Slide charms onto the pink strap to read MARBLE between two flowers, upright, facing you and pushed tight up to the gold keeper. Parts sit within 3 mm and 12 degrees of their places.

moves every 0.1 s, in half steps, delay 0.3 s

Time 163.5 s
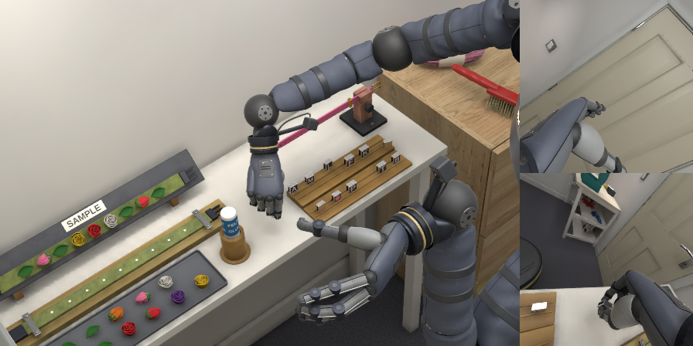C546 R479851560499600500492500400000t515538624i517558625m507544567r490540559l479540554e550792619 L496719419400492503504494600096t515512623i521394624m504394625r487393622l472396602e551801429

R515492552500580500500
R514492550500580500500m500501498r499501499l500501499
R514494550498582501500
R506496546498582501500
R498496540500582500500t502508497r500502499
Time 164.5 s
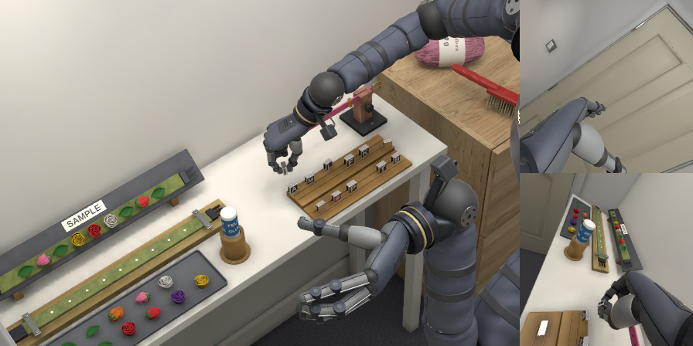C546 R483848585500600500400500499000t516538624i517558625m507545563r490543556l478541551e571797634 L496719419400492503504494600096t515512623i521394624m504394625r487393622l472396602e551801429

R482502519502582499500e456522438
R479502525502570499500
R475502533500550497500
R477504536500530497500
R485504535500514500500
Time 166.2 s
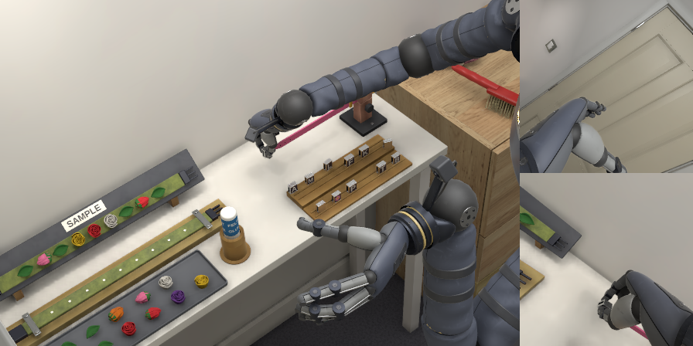C546 R474849599500600500440500580000t516538624i517558625m507545563r490543556l478541551e560804618 L496719419400492503504494600096t515512623i521394624m504394625r487393622l472396602e551801429

R510498503
R511502507
R510502510
R509502508
R511502507
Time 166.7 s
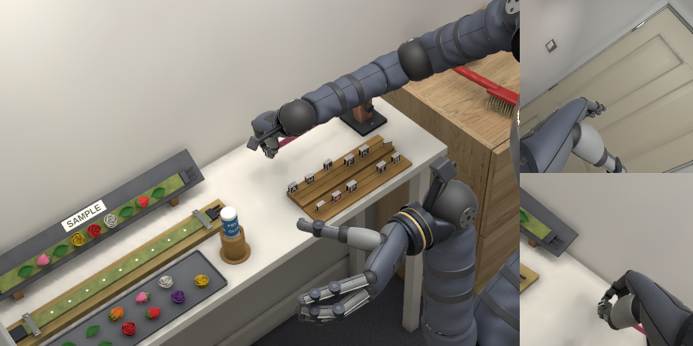C546 R476849599499600508443492582000t516538624i517558625m507545563r490543556l478541551e560805617 L496719419400492503504494600096t515512623i521394624m504394625r487393622l472396602e551801429

hold
hold
hold
R505500503t501515495i502484494m500500501r500500501l500500501
R508500507t502525489i504474488
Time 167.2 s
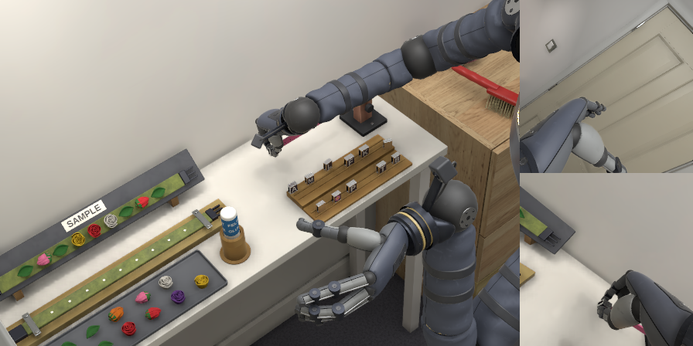C546 R478849600499600508443493582000t517538624i517558625m507545563r490543556l478541551e562805618 L496719419400492503504494600096t515512623i521394624m504394625r487393622l472396602e551801429

R516500513t503529487i505471485
R524500517t503529486
R534500524r500500499l500500499
R544500534m500500499
R558500544e549490553
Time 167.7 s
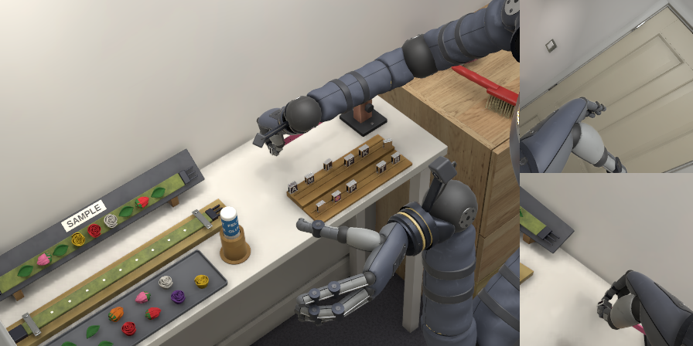C546 R479849601499600508443492582000t517538624i516557625m507545563r490543557l478541552e564805621 L495719419400492503504494600096t515512623i521394624m504394625r487393622l472396602e551801429

R571500554e561482561
R577500559e570478562
R580500559e571472561
R581500561
R578500560
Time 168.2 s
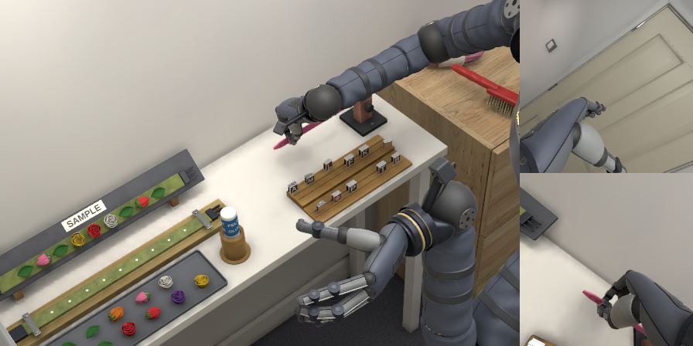C546 R493849611498600508443493582000t517539624i516557625m507545563r490543556l478541551e578802634 L495719419400492503504494600096t515512623i521394624m504394625r487393622l472396602e551801429

R578500560
R577500559t501528486
R567500552
R554500542
R539500530
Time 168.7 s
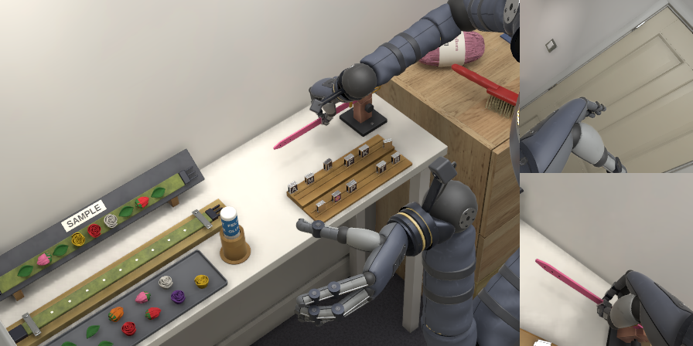C546 R512849625498600508443492582000t518539624i516557625m507545562r490543556l478541551e596791648 L495719419400492503504494600096t515512623i521394624m504394625r487393622l472396602e551801429

R526500520
hold
R510500510
hold
hold
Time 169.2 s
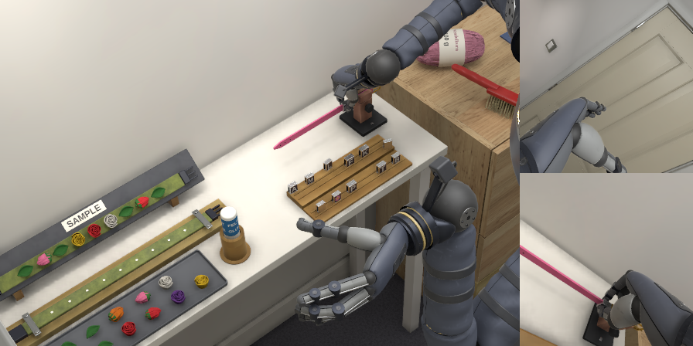C546 R522849632498600508443493582000t517539624i516557625m507545562r490543556l478541551e602782653 L495719419400492503504494600096t515512623i521394624m504394625r487393622l472396602e551801429

hold
Rt500528487i506471485
hold
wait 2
Re510508497
Re521528488
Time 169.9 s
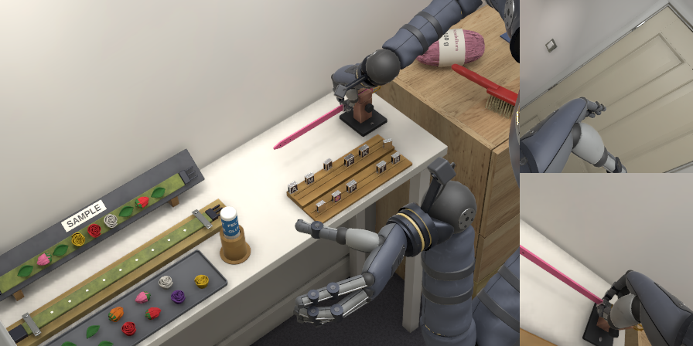C546 R522849633498600508443493582000t517538624i516557625m507545562r490543556l478541551e602782653 L495719419400492503504494600096t515512623i521394624m504394625r487393622l472396602e551801429

Re531544481
Re533552474
Rt499529486i506471484e534556468
Re533558461
Re531560455
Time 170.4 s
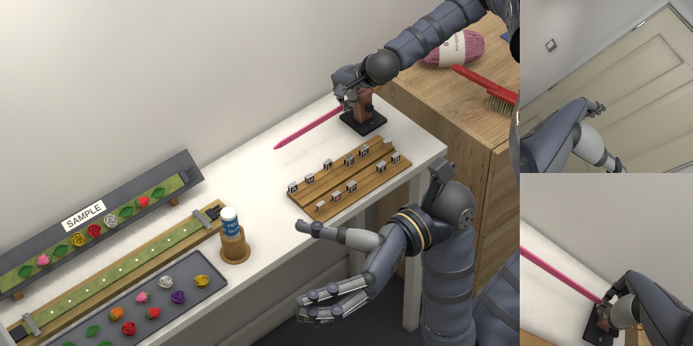C546 R522849633498600507443493582000t517538624i516557625m507545562r490543556l478541551e607791649 L495719419400492503504494600096t515512623i521394624m504394625r487393622l472396602e551801429

Re529562449
Re525562442
Re523562436
Re517558431
Re513556426
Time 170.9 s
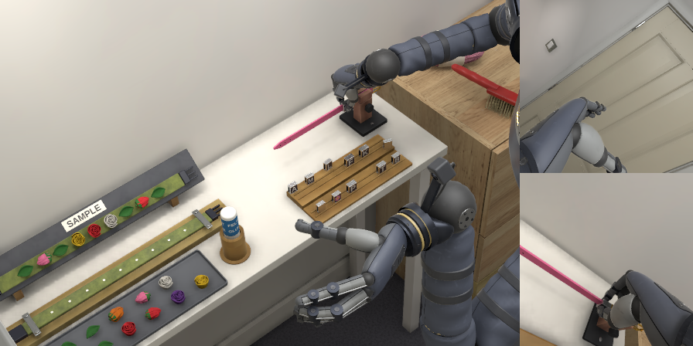C546 R522849633498600507443493582000t517538624i516557625m507545562r490543556l478541551e614807636 L495719419400492503504494600096t515512623i521394624m504394625r487393622l472396602e551801429

Re508552423
R509500508t499517494i503483493e503542436
R507500505t500502500i500498500e497522464
R504500505t500499500i499501500
R502502503t500498500i499502500
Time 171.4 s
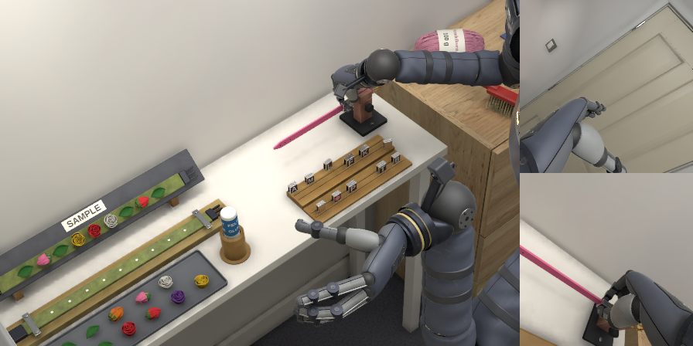C546 R522849633499600508443493582000t517538624i517557625m507545562r490543556l478541551e616821618 L495719419400492503504494600096t515512623i521394624m504394625r487393622l472396602e551801429

R500490500500498500500t499497499i499503499
R498466497500496500500t499497499
R499458493499484498500i500502500 L500500497
R507472487498458497500t499497500m500499504r500499504l501499503
R518490484498434497500t499497501i500501501
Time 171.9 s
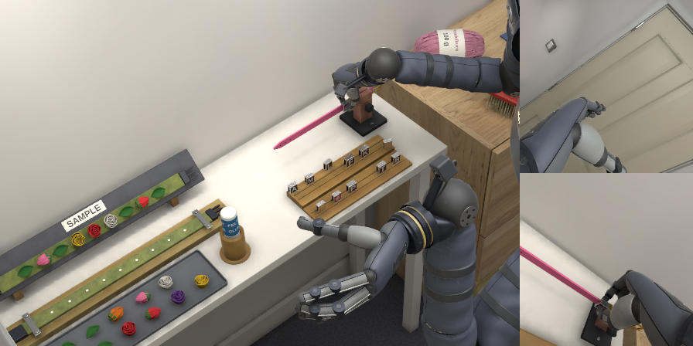C546 R522846633499600508442493581004t517534624i516561625m507545562r490543556l478541551e615822617 L496719420400492503504494600096t515512623i521394624m504394625r487393622l472396602e551801429

R523498484496422498500t498498501m500499508r500498507l501498506
R525502483495418497500i499501500m500500505 L501498504
R522502480495416497500r500501503l500500503
R519504479496416498500m499500502r500500502l500500502 L497502500
R521506481496418498500m499500502r500500502
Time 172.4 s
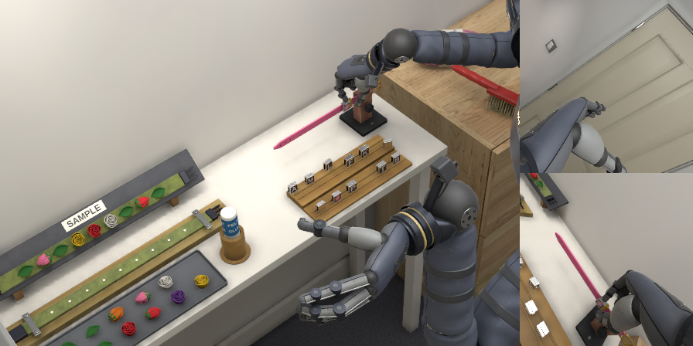C546 R526842629498600505407497537008t515530625i516563626m507543570r490541563l479539556e628809631 L496718419400492503504494600096t515512623i521394624m504394625r487393622l472396602e551801429

R522508483496418498500m500500502l500500502
R521510481496416498500m500500502
R521512481498416497500m500500502r500499501l501500501e470442539
R521516481499418498500m500500502e466474522
R519520479497418500500e458490515
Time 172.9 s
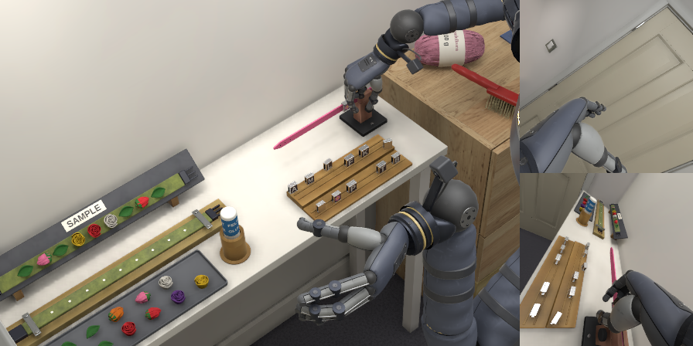C546 R532844623499600501408500461008t515530625i515564625m506543572r490541565l478539559e631784649 L496719419400492503504494600096t515512623i521394624m504394625r487393622l472396602e551801429

R521522481499416498500e450496514
R522524480500416500500
R522526480500416500500
R521526481500418500500
R521524481500422500500
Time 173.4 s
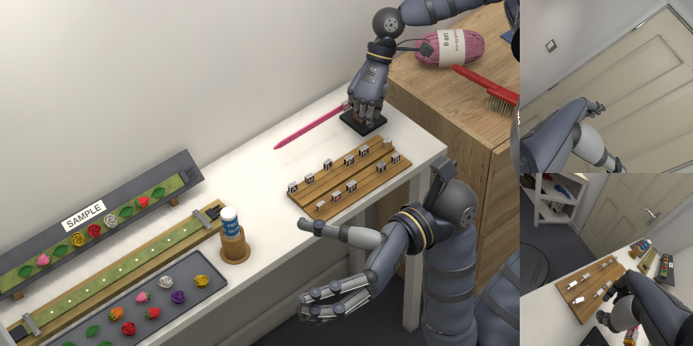C546 R538849617500600500461500408008t515530625i515563625m506543574r490540566l479539560e619781653 L496719419400492503504494600096t515512623i521394624m504394625r487393622l472396602e551801429

R518520484500432500500
R513516487499450498500
R509510493499468498500
R505504496500486500500
hold
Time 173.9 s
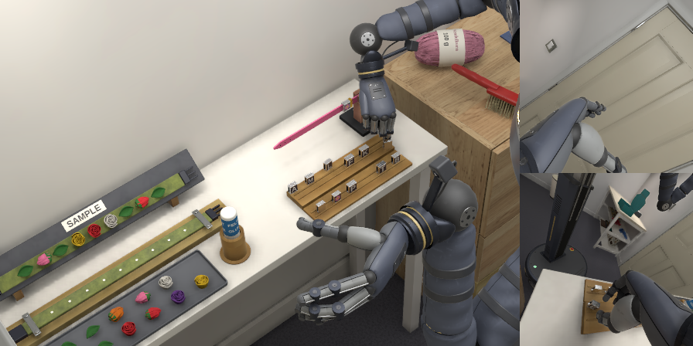C546 R543855613500600500525500403008t515530625i515563625m506543574r490540566l479539560e607788650 L496719419400492503504494600096t515512623i521394624m504394625r487393622l472396602e551801429

R500500500500500500500
hold
hold
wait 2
R508514501500504500500
R514526502500508500500
